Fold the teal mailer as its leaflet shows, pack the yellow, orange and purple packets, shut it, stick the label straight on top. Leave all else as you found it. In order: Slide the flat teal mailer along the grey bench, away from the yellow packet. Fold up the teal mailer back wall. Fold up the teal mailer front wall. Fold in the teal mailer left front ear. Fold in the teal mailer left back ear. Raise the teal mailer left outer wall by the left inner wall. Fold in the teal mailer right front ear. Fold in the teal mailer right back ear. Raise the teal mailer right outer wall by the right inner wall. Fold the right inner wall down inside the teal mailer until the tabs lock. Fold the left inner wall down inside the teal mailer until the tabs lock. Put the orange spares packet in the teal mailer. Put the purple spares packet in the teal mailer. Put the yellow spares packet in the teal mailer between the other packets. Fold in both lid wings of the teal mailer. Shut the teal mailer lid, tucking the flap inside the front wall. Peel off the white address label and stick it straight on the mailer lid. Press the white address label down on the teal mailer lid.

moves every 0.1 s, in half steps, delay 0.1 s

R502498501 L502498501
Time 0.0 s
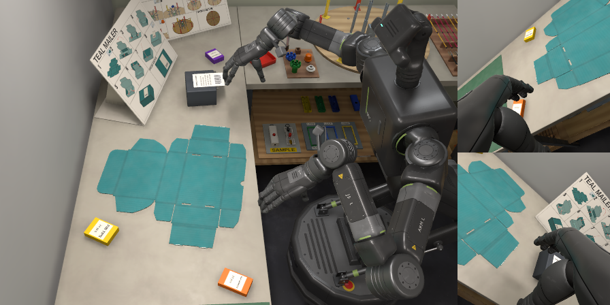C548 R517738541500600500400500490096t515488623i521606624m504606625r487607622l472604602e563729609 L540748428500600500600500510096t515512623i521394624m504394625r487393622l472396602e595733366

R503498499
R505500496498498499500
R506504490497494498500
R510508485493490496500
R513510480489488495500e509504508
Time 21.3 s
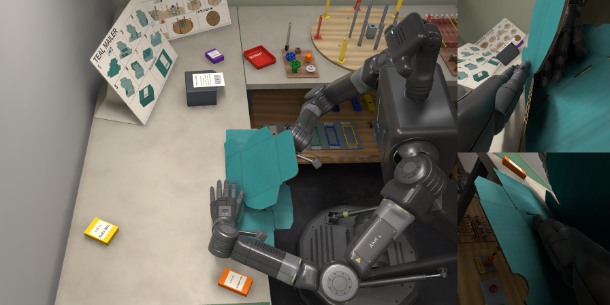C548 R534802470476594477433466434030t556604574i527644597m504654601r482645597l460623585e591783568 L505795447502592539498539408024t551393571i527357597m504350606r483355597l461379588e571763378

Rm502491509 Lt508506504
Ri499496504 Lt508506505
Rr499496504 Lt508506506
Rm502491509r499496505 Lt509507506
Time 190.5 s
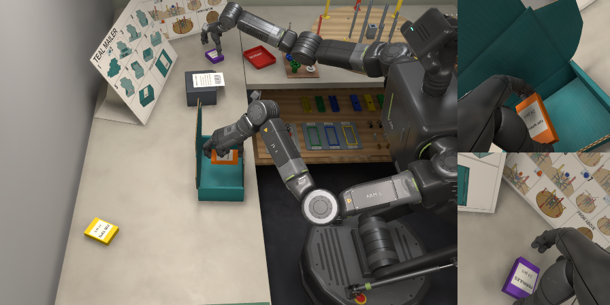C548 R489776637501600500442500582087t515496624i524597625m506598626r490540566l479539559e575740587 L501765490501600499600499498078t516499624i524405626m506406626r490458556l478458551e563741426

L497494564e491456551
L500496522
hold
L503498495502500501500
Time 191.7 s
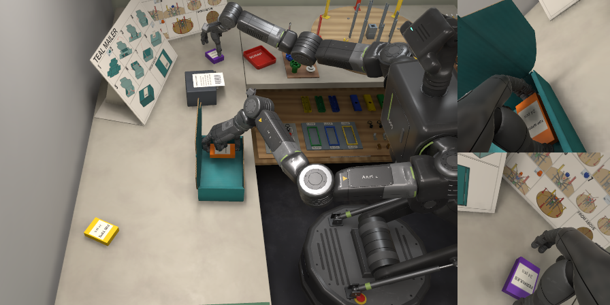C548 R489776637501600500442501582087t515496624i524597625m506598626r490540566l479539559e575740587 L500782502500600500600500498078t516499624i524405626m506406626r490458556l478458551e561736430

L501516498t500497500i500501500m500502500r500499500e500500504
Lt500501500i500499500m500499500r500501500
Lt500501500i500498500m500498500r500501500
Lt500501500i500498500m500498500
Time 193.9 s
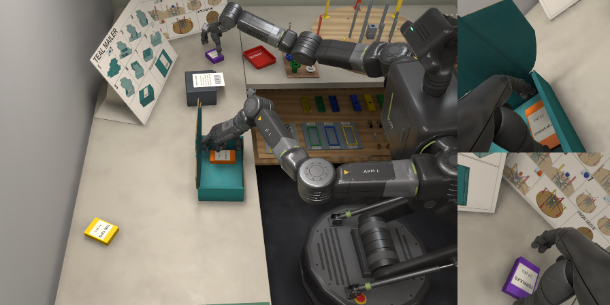C548 R489776637501600500442501582087t515496624i524597625m506598626r490540566l479539559e575740587 L500779502500600500600500499091t515507624i524400626m507400626r490460566l479461560e560729429

hold
L504496498
hold
L502496497
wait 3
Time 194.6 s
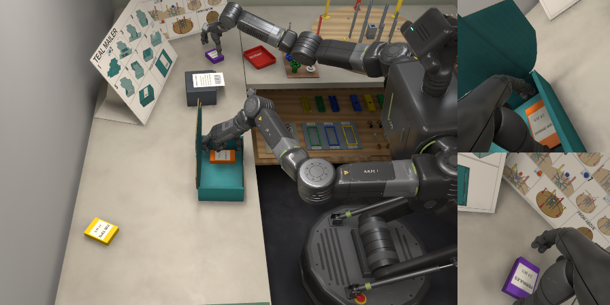C548 R489776637501600500442501582087t515496624i524597625m506598626r490540566l479539559e575740587 L500778502500600500600500499091t515507624i524400626m507400626r490460566l479461560e560729429

R502518497 L503454499
R502540497501500503500 L503408499500502500500e493436500
R503554495 L501380498502508501500i500499500e492416495
R504550498t500503500i500496500m500498500 L502382497501514503500e497426491
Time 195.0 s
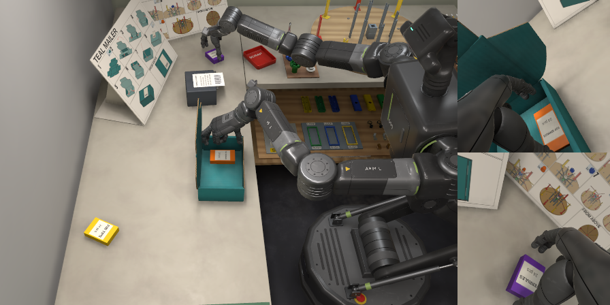C548 R489783637500600500442500582087t515496624i524597625m506598626r490540566l479539559e576743586 L500764502499600500600501497092t515507624i524400626m507400626r490460566l479461560e559719428

R502532497t500505500i500494500m500495500 L503384495501518503500e499442490
Rt500505500i500494500 L505386489501520503500e501446487
Rt500505500i500494500m500495500 L506398466502520501500
Rt500505500i500494500m500495500 L508416439502518501500
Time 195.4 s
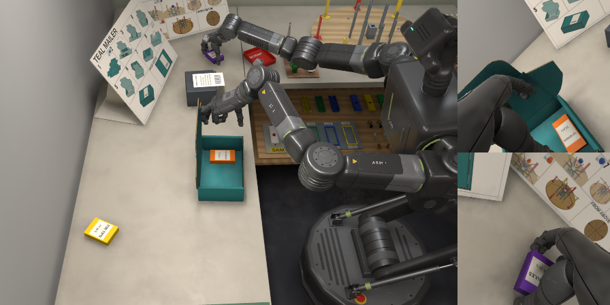C548 R489787637499600500442500582075t515502624i524590625m506593625r490540566l479539559e576744585 L500742500498600501599502483092t515507624i524399626m507400626r490460566l479461560e559708423

Rt500505500i500494500m500495500 L510448411501518503500
Rt500505500i500494500m500495500 L511474393501520503500
Rt500504500i500494500m500495500 L511494386501520503500e523514386
Rt499500500i500499500m500495500 L512498384501520503500e531516389
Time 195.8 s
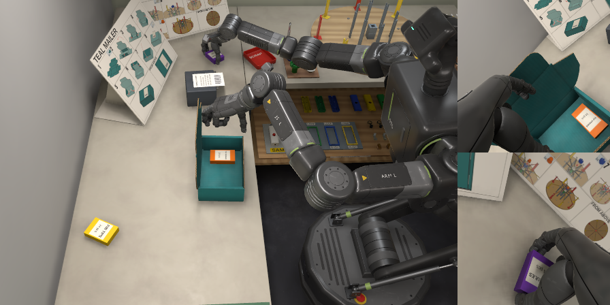C548 R489787637500600500442500582064t515506624i524584625m506587625r490540566l479539559e576744585 L502735480496600502595505470092t515507624i524399626m507400625r490460566l479461560e562708402

Rt500499500m500495500 L513498387502520501500e537518398
Rm500495500 L514496385502520501500e544520402
Rt500502500i500499500m500499500 L514498385501518503500e549520408
Rt500508500i500497500m500499499r500500499l500500499 L514500383501518503500e553520413
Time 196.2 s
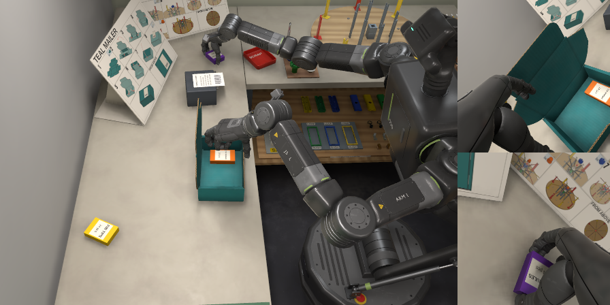C548 R489787637500600500442500582064t515505624i524584625m506583626r490540566l479539559e576744585 L504735457494600503590506458092t515507624i524399626m507400626r490460566l479461560e571712382

Rt500513500i499494500m500497499r500500497l500500497 L512498384501520503500e555518421
Rt500513500m500495499l501500497 L511500386502520501500e557518430
Rt501512500i499493500m500493499r500500497 L509514389501518503500
Rr500500497l501501497 L504532401501516503500
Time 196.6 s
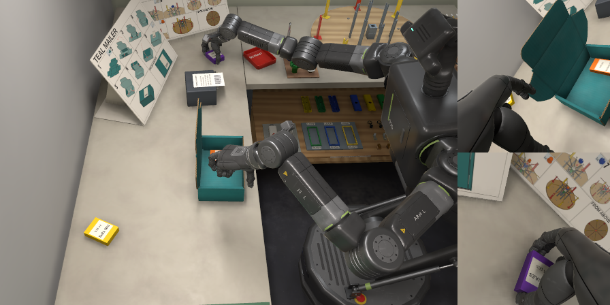C548 R489787637499600500442500582061t515508625i523583625m506584625r490540563l479539556e576744585 L506736435493600505584509446092t515507624i524399626m507400625r490460566l479461560e583716367

L497566427500510500500
Rt500512499r500500497 L489582457
Rr500500497l500500498 L494564484500502500500
L499526494
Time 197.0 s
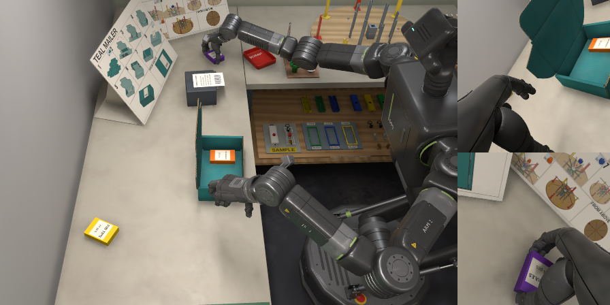C548 R489787637500600500442500582061t515508624i523583625m506583625r491540559l479540554e576744585 L505750424493600505581508442092t515507624i524399626m507400625r490460566l479461560e589723362

hold
Rr499501498l500501499
hold
hold
Rr500501499l500501499
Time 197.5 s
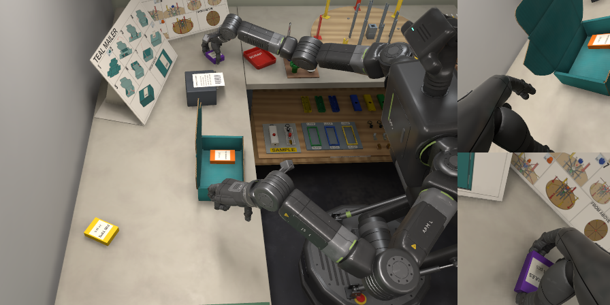C548 R489787637500600500442500582060t515508624i523583625m506583625r490541557l479541552e576744585 L505751424493600505581509442092t515507624i524399626m507400625r490460566l479461560e589723362

R502494497
hold
Rr500502499
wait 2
R502450497
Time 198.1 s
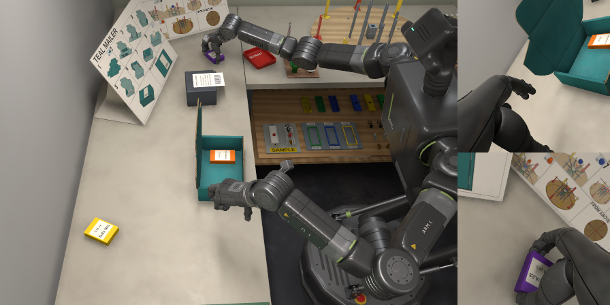C548 R489787637500600500442500582060t515508624i523583625m506583625r490543556l478542551e576744585 L505750424493600505581509442092t515507624i524399626m507400625r490460566l479461560e589723362

R505408489500498500500
R511392464500496500500
R521414435500492500500
R526444407500488500500
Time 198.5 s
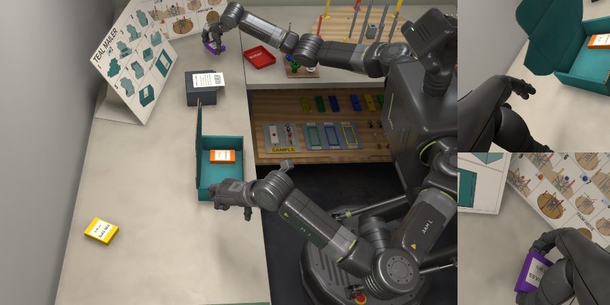C548 R490770630499600500440499580060t515508624i523583625m506583625r490543556l478542551e578744588 L505750424493600505581509442092t515507624i524399626m507400625r490460566l479461560e589723362

R529472392498482499500
R530488386498480499500
R531490385498478499500
R531490385498478499500
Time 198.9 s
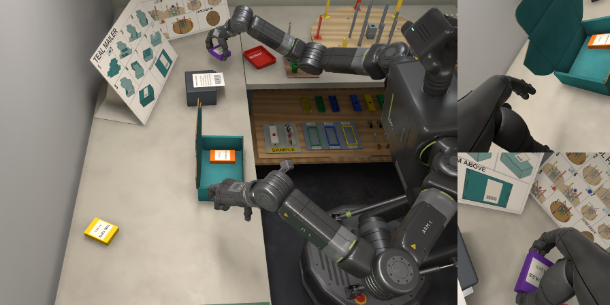C548 R496765609499600500430499572060t515508624i523583625m506583625r490543556l478542551e584754587 L505751424493600505581509442092t515507624i524399626m507400625r490460566l479461560e589723362

R531490385498478499500
R530492386498478499500
R530492386498478499500
R530492384498478499500e499520480
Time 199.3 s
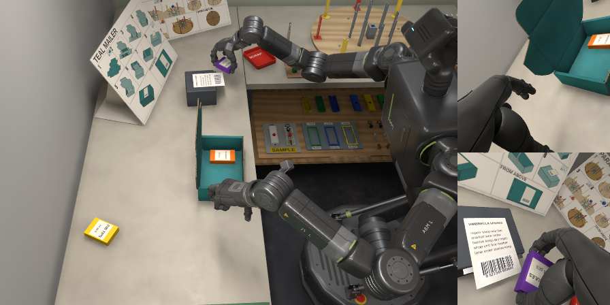C548 R502764586499600500420499560060t515508624i523583625m506583625r490543556l478542551e586760584 L505750424493600505581509442092t515507624i524399626m507400625r490460566l479461560e589723362

R531490385498478499500
R531490385498478499500
R530492384498480499500
R522492384500480500500
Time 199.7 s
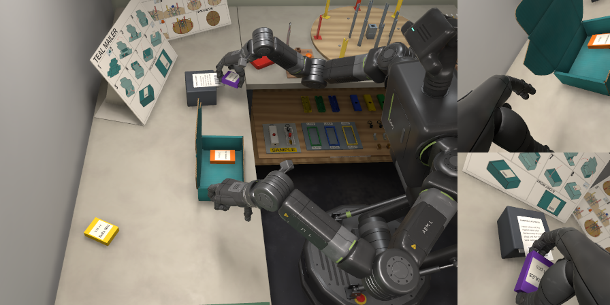C548 R508762563499600500412500548060t515508624i523583625m506583625r490543556l478542551e585764579 L505750424493600505581509442092t515507624i524399626m507400625r490460566l479461560e589723362

R515494384500478500500
R505496385500478500500
R496498384498478499500
R490500386498480499500
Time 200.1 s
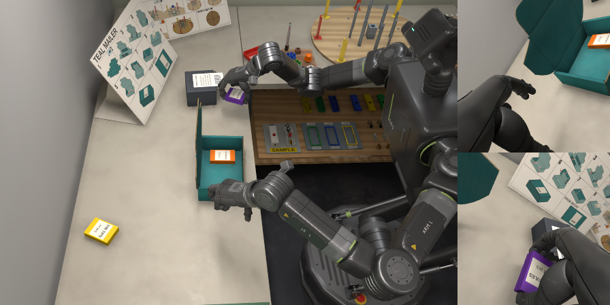C548 R509762540499600500406499535060t515508624i523583625m506583625r490543556l478542551e579765568 L505751424493600505581509442092t515507624i524399626m507400625r490460566l479461560e589723362

R488502385500480500500
R485502386500478500500
R485502386500478500500
R487502387500480500500e472488439
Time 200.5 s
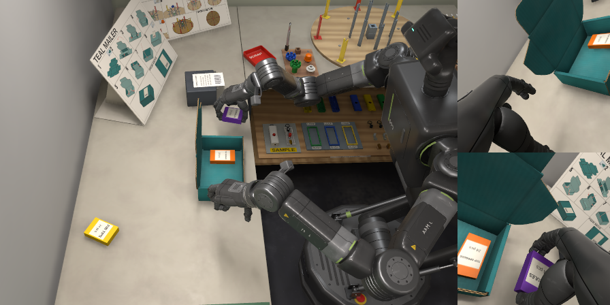C548 R506763516500600500402500520060t515508624i523583625m506583625r490543556l478542551e573765555 L505751424493600505581509442092t515507624i524399626m507400625r490460566l479461560e589723362

R487500387499480502500e471478448
R486500389497478501500e467462467
R485502386497478501500e462448473
R487502387500484500500e460440470
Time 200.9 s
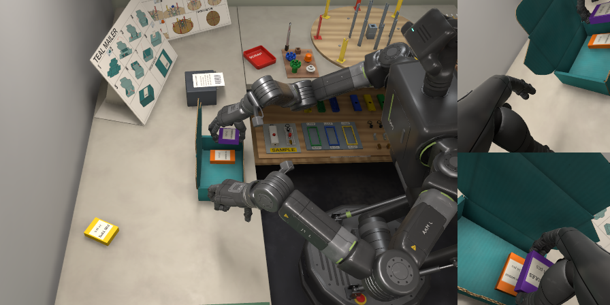C548 R503764493500600500400500506060t515508624i523583625m506583625r490543556l478542551e566758546 L505751424493600505581509442092t515507624i524399626m507400625r490460566l479461560e589723362

R487502387500490500500e461434461
R487500387e468440442
R486500396497498501500e480458428
R494500432e492480445
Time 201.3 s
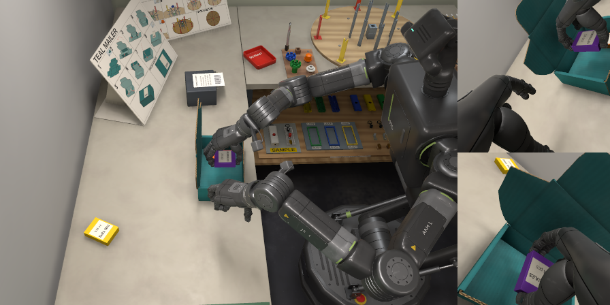C548 R500764470500600501400500501060t515508624i523583625m506583625r490543556l478542551e559746535 L505751424493600505581509442092t515507624i524399626m507400625r490460566l479461560e589723362

R499500476
hold
hold
R501496503
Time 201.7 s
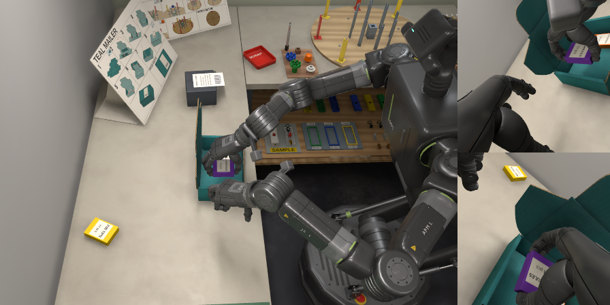C548 R500765467500600500400500501060t515508624i523583625m506583625r490543556l478542551e559746532 L505750424493600505581509442092t515507624i524399626m507400625r490460566l479461560e589723362

R501514498499502502500
R500548496500506500500
R500578496500508500500
R499588497
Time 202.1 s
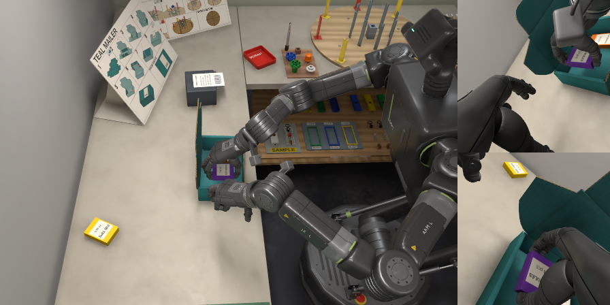C548 R499774466500600500400500504060t515508624i523583625m506583625r490543556l478542551e561750531 L505751424493600505581509442092t515507624i524399626m507400625r490460566l479461560e589723362

R500574500
R503552502
R503526502t500506500i500497500m500497500
Rt500501500i500499500m500499500
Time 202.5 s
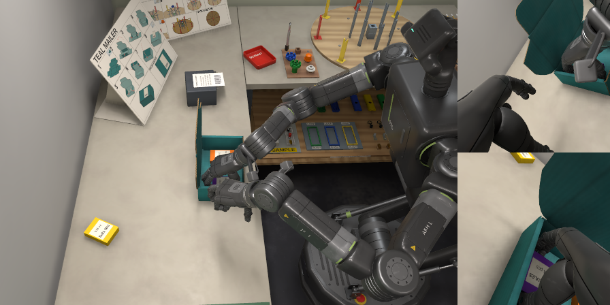C548 R499785466500600500400500505061t515507624i523583625m506583625r490543556l478542551e564755532 L505751424493600505581509442092t515507624i524399626m507400625r490460566l479461560e589723362

R501500503t500499500i500501500m500501500
Rt500499500i500502500m500502500
Rt500498500i500503500m500503500
R502496501t500498500i500503500m500503500
